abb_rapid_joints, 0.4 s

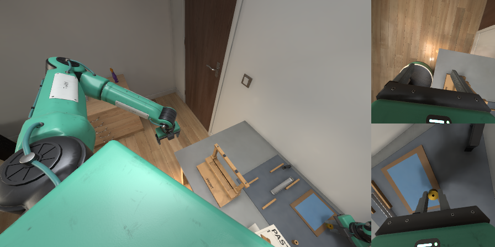R joints 53 52 -107 50 -64 32 31, 551 -575 61, 15 10 -98, -69 -70 -18, 26. L joints 87 65 -122 127 -122 70 130, 417 341 312, 8 15 -98, 86 -51 -1, 97. Torso joints 908. Base. Head 32 50. Camera 121 40 935, 54 34 -77, 53 -85 0
T_ROB_R: MoveAbsJ [52.9,52.1,-106.5,49.9,-64.2,32.3,30.5], vmax, fine, tool0;
T_ROB_R: g_MoveTo 25.8;
T_ROB_L: MoveAbsJ [87.4,65.1,-122.1,126.7,-121.6,70.3,130.1], vmax, fine, tool0;
T_ROB_L: g_MoveTo 96.5;
Set_torso [908.1];
Set_base [0.0,0.0,0.0];
Set_head [32.2,50.0];

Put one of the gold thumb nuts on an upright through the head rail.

T_ROB_R: MoveAbsJ [52.6,49.4,-101.7,53.5,-61.1,23.4,35.3], vmax, fine, tool0;
T_ROB_R: g_MoveTo 0.0;
